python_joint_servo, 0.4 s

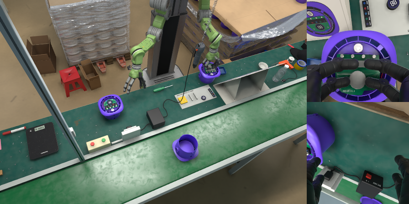R joints 45 -34 76 69 156 103 -5, 423 -493 135, 40 -21 -89, -25 91 -32, 126, tips 18 -74 147, 18 74 147, -18 74 147, -18 -74 147. L joints -17 -55 91 70 31 -112 135, 427 116 119, 26 2 -96, -13 -99 -5, 7, tips 18 16 127, 18 -7 125, -18 -20 130, -18 20 130. Torso joints 677. Base. Camera 1281 -817 1400, -47 27 -84, 38 92 8
right.servo_j([0.791, -0.595, 1.325, 1.211, 2.724, 1.799, -0.086])
right.gripper.move(0.126)
right.move_thumb(0.018, -0.074, 0.147)
right.move_index(0.018, 0.074, 0.147)
right.move_middle(-0.018, 0.074, 0.147)
right.move_ring(-0.018, -0.074, 0.147)
left.servo_j([-0.296, -0.964, 1.588, 1.230, 0.545, -1.956, 2.358])
left.gripper.move(0.007)
left.move_thumb(0.018, 0.016, 0.127)
left.move_index(0.018, -0.007, 0.125)
left.move_middle(-0.018, -0.020, 0.130)
left.move_ring(-0.018, 0.020, 0.130)
torso.move(0.677)
base.move(0.000, 0.000, 0.000)

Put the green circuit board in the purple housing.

left.servo_j([-0.299, -0.966, 1.579, 1.229, 0.535, -1.943, 2.363])
left.move_thumb(0.018, 0.017, 0.127)
left.move_index(0.018, -0.006, 0.125)
left.move_middle(-0.018, -0.007, 0.123)
left.move_ring(-0.018, 0.006, 0.123)
